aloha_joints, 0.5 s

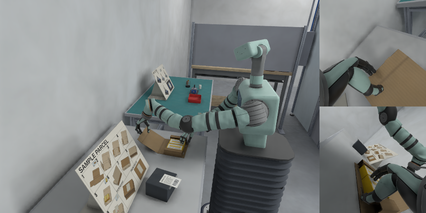R joints 21 35 -49 119 37 -40 20, 373 7 29, 26 40 -88, 47 74 48, 48, tips 12 10 105, 18 71 105, 3 71 105. L joints 73 17 -45 50 73 -91 65, 629 51 92, -26 -3 -96, -96 5 26, 37, tips 13 -15 104, 18 -63 105, 3 -66 105. Torso joints 289. Base. Camera 261 1252 787, 20 -90 -38, -97 -23 2
[1.281, 0.292, -0.790, 0.869, 1.275, -1.588, 1.128, 0.46, 0.013, -0.015, 0.104, 0.018, -0.063, 0.105, 0.003, -0.066, 0.105, 0.366, 0.613, -0.859, 2.082, 0.642, -0.696, 0.345, 0.60, 0.012, 0.010, 0.105, 0.018, 0.071, 0.105, 0.003, 0.071, 0.105, 0.289, 0.000, 0.000, 0.000]

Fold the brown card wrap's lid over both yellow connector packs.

[1.326, 0.178, -0.798, 0.558, 1.224, -1.385, 0.929, 0.45, 0.013, -0.011, 0.104, 0.018, -0.068, 0.105, 0.004, -0.051, 0.101, 0.351, 0.603, -0.867, 2.052, 0.614, -0.644, 0.316, 0.80, 0.014, -0.007, 0.103, 0.018, 0.070, 0.105, 0.003, 0.070, 0.105, 0.289, 0.000, 0.000, 0.000]
